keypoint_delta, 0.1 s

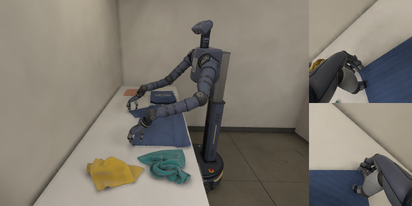R -200 655 1456, 0 100 0, -100 0 4, 40, tips 15 19 124, 21 74 125, 4 75 125, -12 75 122, -27 77 109. L -118 654 960, 0 100 0, 100 0 -3, 32, tips 15 -24 124, 21 -71 125, 4 -70 125, -13 -71 122, -28 -73 109. Base. Camera 1487, 0 38 93, 100 0 0

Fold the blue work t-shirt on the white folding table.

R500503501t500499500r500500500l500500500 L499503501504501499495501499t500500500i500500500m500500499r500500500l500500500 B500500500
